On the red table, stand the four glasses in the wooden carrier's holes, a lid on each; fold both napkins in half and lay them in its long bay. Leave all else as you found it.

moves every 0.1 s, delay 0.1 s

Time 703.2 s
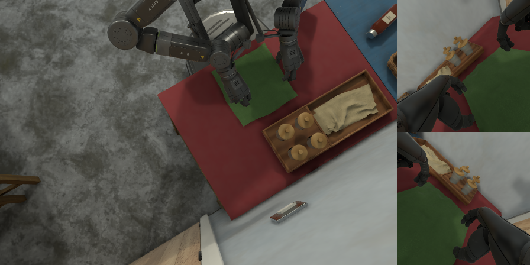C581 R527802336501600500561499421055t515512624i523582625m507583625r490540566l478539559e435739369 L569803360500600500461501592056t515488624i524418626m506418625r490460566l478461560e595776451

R496504501 L496502502e506498496
R500500500500501501500 Le504498497
hold
hold
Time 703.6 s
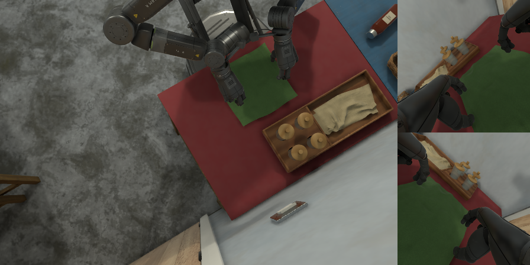C581 R525804336500600500561500420055t515512624i523582625m507583625r490540566l478539559e434738370 L567804361500600500461500592056t515488624i524418626m506418625r490460566l478461560e597775450

R501500500
hold
L501500500
R502500499 L502500500
R503500499 L503501500
hold
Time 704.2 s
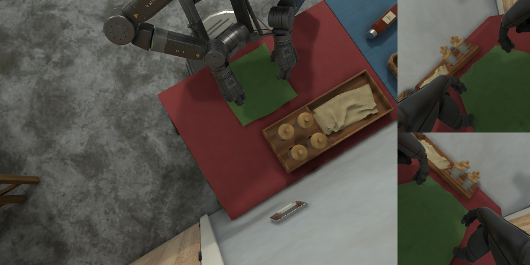C581 R525804336500600500561500420055t515512624i523582625m507583625r490540566l478539559e434739370 L567804361500600500461500592056t515488624i524418626m506418625r490460566l478461560e597775450

hold
hold
R502507499 L502507499
R503514499 L502514498
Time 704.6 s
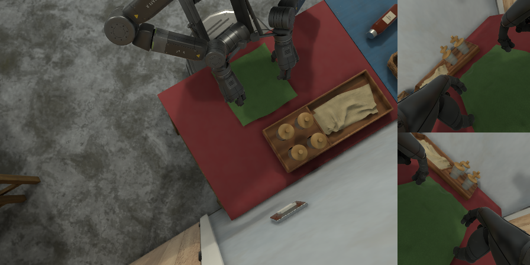C581 R525805336500600500561500420055t515512624i523582625m507583625r490540566l478539559e435740370 L567805361500600500461500592056t515488624i524418626m506418625r490460566l478461560e597775450

R503517499501500501500 L502518498
R502516499 L501517499501499501500
R502513499 L501514500
R501510500 L501509500500500500500
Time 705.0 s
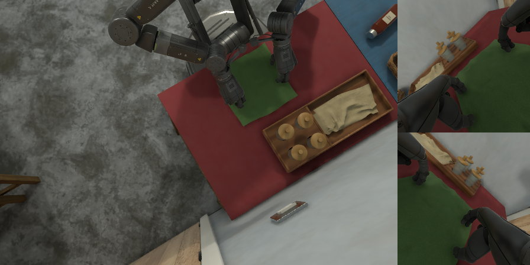C581 R526812335499600501561501420055t515512624i523582625m507583625r490540566l478539559e437744372 L568812360499600501460499592056t515488624i524418626m506418625r490460566l478461560e596776451

R501506500 L501506500
R501503500t500504500i500497500m500497500 L501503500t500496500i500503500m500503500
Rt500506500i500495500m500495500 Lt500493500i500505500m500505500
Rt500506500i500495500
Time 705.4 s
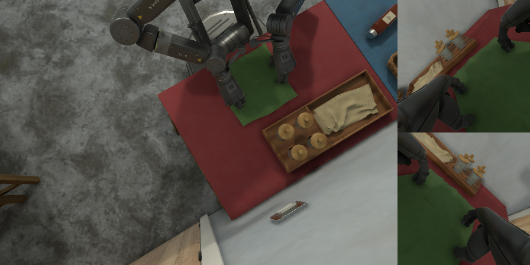C581 R526814335500600500561500420050t515515624i523579625m507581625r490540566l478539559e437745373 L568814360500600500460500592050t515485624i524419626m506420625r490460566l478461560e596776452

Rt500504500i500495500 Lt500496500i500505500m500505500
Rt500504500i500496500m500495500 Lt500496500i500505500m500505500
Ri500496500 Li500505500m500505500
Rt500504500i500495500m500496500 Lt500497500i500506500m500505500
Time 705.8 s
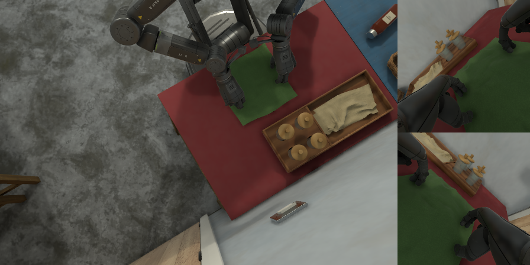C581 R526814335500600500561500420044t515518624i524576625m507578625r490540566l478539559e437745373 L568813360500600500460500592041t515480624i524421626m506427625r490460566l478461560e596776452

R500502501501500501500t500504500m500496500 L501502501501500501500t500497500m500505500
Rt500504500i500495500m500496500 Lt500496500i500506499m500505500
Rt500504500i500495500m500496500 Lt500496500i500506499m500505500
Rt500504500i500494500m500496500 Lt500496500i500501499m500505500
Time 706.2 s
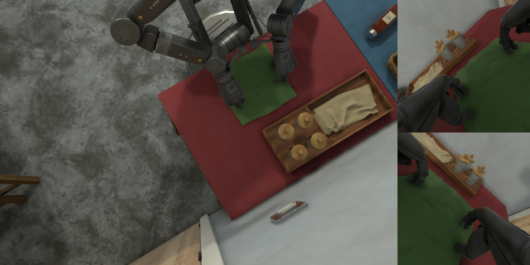C581 R526813335500600500561500420038t515521624i524574626m507574625r490540566l478539559e437745373 L568814360499600500460500592034t515476624i524423626m506432625r490460566l478461560e596776452

Rt500504500i500499500m500496501 Lt500496500m500505500
Rt500504500m500496500 Lt500496500m500505500
Rt500504500m500495500 Lt500495500m500501500
R500502502502500501500t500505500m500494500 Lt500495500
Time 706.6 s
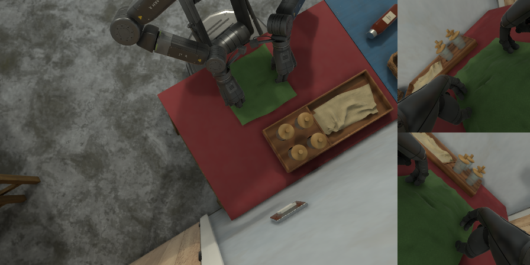C581 R526813335500600500561500420031t515525625i524575626m507569625r490540566l478539559e437745373 L568813360499600500460499592028t515472625i524423625m506435626r490460566l478461560e596776452

Rt500505500m500495500 L500502501502500500500t500496500
Rt500505500m500494500 Lt500495500
Rt500504500 Lt500495500
Rt500505500m500499500 Lt500494500
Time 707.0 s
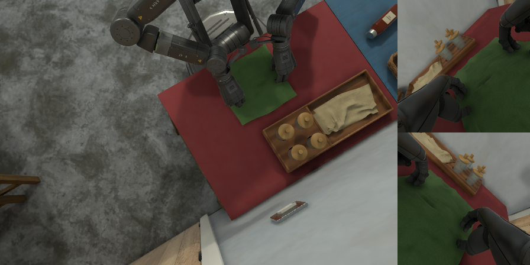C581 R526813335500600501561501420023t515531625i524574626m507565626r490540566l478539559e437745372 L568813360500600502460498592025t515469625i524423625m506434625r490460566l478461560e596776451

Rt500505500 Lt500493500
Rt500505500 Lt501492497i499502500m500503499
R500502501501500501500t500505500 Lt502483494i499508499m500508497r500500497l501499498
R500502501t500505500 Lt503475490i499513499m499512496l501500497
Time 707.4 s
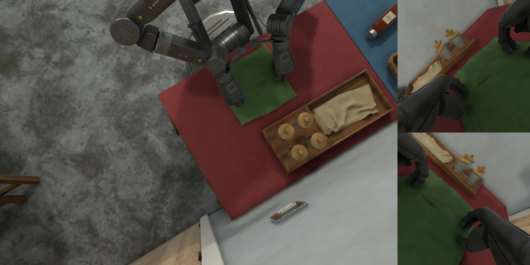C581 R526813335500600501561501420018t515537625i524574626m507566626r490540566l478539559e437745372 L567814360499600502460498592013t515460623i524425625m506438624r490460565l479461559e596776451

Rt500505500 Lt502481491i499512498m499510496r500500497l501500497
Rt500506500 Lt501490496r500500497l500500497
Rt500508499 Lt498517507i501497501m501496503r500500503l500500503
Lt497515508i501499502m501498504
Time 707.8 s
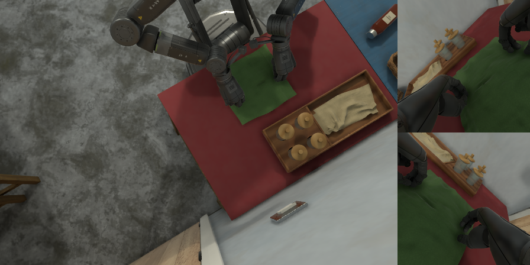C581 R526813335499600502561502421014t515541626i524573626m507566626r490540566l478539559e437745372 L568814360500600502460498592000t517447619i523434624m506445623r490460563l479461556e596776451

R500503500t501507497i500497499m500496498 Lt498511506m501500503
Rt501512494i499492498m499492497r500501498l501500498 Lt499500502i500501501m500504501
Rt502518491i499488498m499489496r500500497 Lt500495500i500503500m500505500
Rt502517491i499488497m499490496r500500497l501500497 Li500504501m500505500
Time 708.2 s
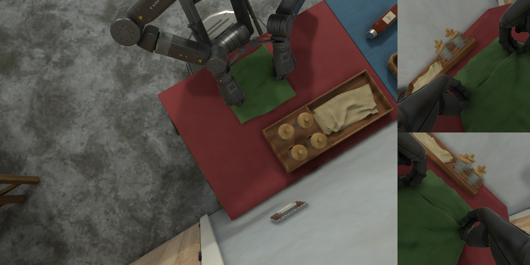C581 R526814335500600501561501421000t516552621i523569625m506562624r490540564l479540558e437745372 L568813360500600502460498592002t515458625i523436625m506446626r490460566l479461560e596776451

Ri499491498r500500497 Lt500495499i500504500m500506499
Rt501512494i499493499m500492497r500500497l500500498 Li500505500m500506500
Rt501511494i499494499r500500497l500500498 L501502501i500506499
Rt501511495r500500497l500500498 Li500506500m500502499
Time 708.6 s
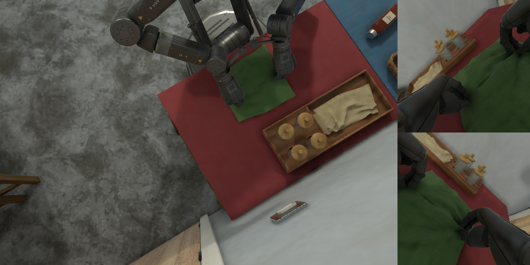C581 R526814335500600501561501421000t517553621i523567624m506561624r490540561l479540555e437745372 L568813360500600502460498592000t516457625i524442625m507450627r490460566l479461560e596776451

R500501501r500501497l500501498 Li500505500
Rl500501498 Li500505500
Rr500501498l500501498 Li500506500
Rt500510495r500501498 Li500506499
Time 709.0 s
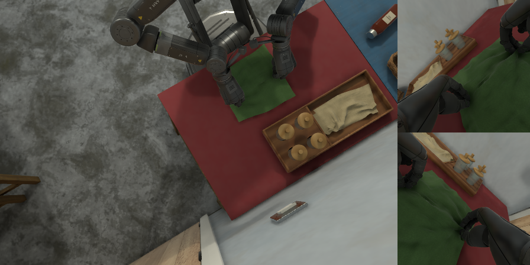C581 R526814335499600502561502421000t517553621i523567625m506561624r490541558l478541552e437745372 L568813360500600502460498592000t516457625i524446626m507449626r490460566l479461560e596776451

Rl500501499 Li500507498
Rr499501499 Lt500487496i498506498m499506497r500500499l500500499
Rr499501499 Lt501478492i497508496m498510495r500500497l500500497
Rr500501499 Lt502473489i496511495m498512493
